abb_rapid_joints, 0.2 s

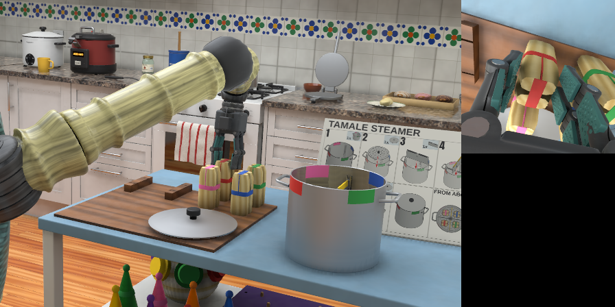R joints 115 18 55 69 -53 -85 26, 881 -92 117, -17 -5 -99, 22 -97 1, 50. Torso joints 485. Camera -543 -1225 566, 77 60 -23, 63 -78 5
MoveAbsJ [115.4,18.0,54.7,68.8,-53.0,-85.3,25.5], vmax, fine, tool0;
g_MoveTo 49.6;
Set_torso [485.4];

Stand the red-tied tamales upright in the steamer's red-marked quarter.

MoveAbsJ [115.3,18.0,54.6,68.7,-52.9,-85.4,25.5], vmax, fine, tool0;
g_MoveTo 39.8;
